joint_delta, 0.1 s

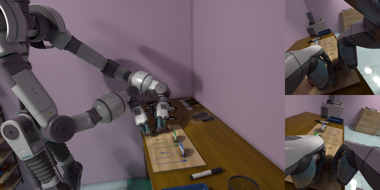R joints 27 0 -50 87 -23 -111 135, 563 56 6, 32 8 -94, 5 -100 -7, 0, tips 22 51 132, 28 64 135, 9 56 78. L joints 50 34 -64 75 98 -59 -53, 606 77 7, -25 -14 -96, -23 97 -8, 0, tips 25 -48 133, 28 -66 136, 9 -54 81. Torso joints 564. Base. Camera 622 -949 535, -8 96 -28, 99 6 -8

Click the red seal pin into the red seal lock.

R500504497505501503494500t502498500i500503499m500500508 L491505510504506516514500t500492497i501508495m500499498 B500500500
